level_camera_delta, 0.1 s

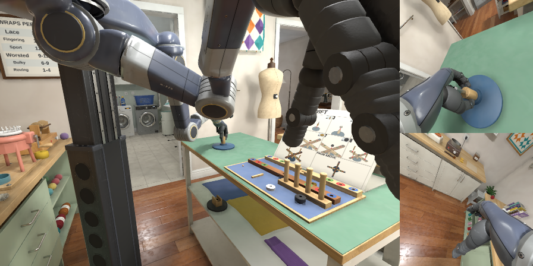R 91 42 108, 2 100 1, 15 0 -99, 96, tips 15 -12 123, 21 106 124, 4 106 125, -13 107 122, -28 104 102. L 141 316 1213, 1 100 0, -48 0 -88, 31, tips 16 -24 125, 24 -70 125, 7 -70 125, -10 -40 62, -21 -39 57. Base. Camera 375, -1 22 98, 100 4 0

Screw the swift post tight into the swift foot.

R500500500500500500500 L501501499500449501501t499500500i500500500m500501500r500500502l500500502 B500500500
